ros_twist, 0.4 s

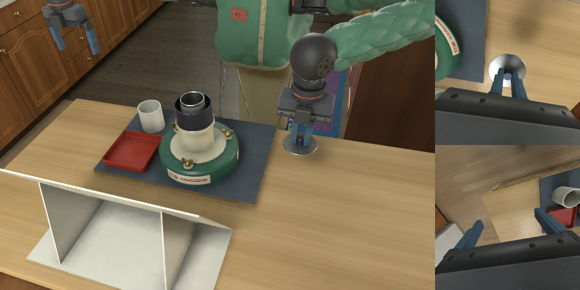R 653 -387 225, 0 0 -100, 0 100 0, 110. L 767 292 131, 0 0 -100, 0 100 0, 17. Camera 1367 336 663, -67 -29 -68, -34 94 -6

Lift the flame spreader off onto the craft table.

right_twist: {linear: {x: -0.001, y: 0.001, z: 0.001}, angular: {x: 0.00, y: 0.00, z: 0.00}}
right_gripper: {position: 0.110}
left_twist: {linear: {x: -0.012, y: 0.159, z: -0.159}, angular: {x: 0.00, y: 0.00, z: 0.00}}
left_gripper: {position: 0.000}
